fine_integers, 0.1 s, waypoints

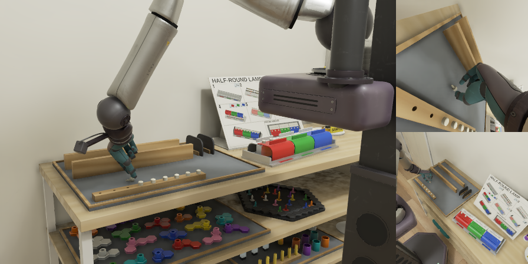R 467 330 37, 0 -45 -89, 100 -2 1, 10, tips 15 29 125, 15 65 125, 6 44 74, -10 40 66, -21 39 59. Base. Camera -440 708 369, 81 -54 -22, -55 -83 1
46746,32971,3728,19813,19337,-4682,980,1540,2946,12455,1536,6452,12517,633,4399,7355,-981,4040,6580,-2144,3880,5932,0,0,0

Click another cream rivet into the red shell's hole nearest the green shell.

46691,32527,3928,22667,21826,193,971,1561,2925,12456,1523,6434,12510,610,4420,7356,-991,4146,6442,-2071,3879,5874,-3,-18,1
